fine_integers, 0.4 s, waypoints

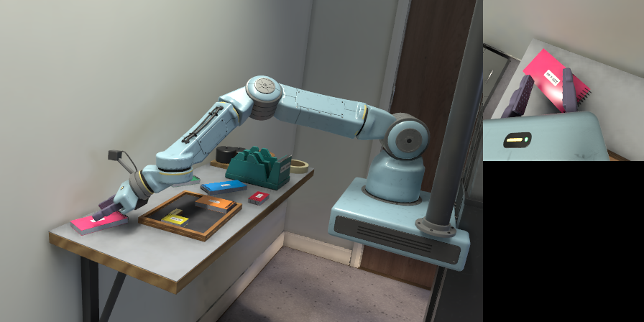R 650 522 839, 71 44 -55, 54 -84 2, 49. Camera 1 1165 1229, 41 -87 -28, -89 -45 9
64958,52158,83884,-24578,-7359,-13291,4935

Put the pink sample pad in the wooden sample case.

65891,51984,84767,-23055,-9502,-12562,7165
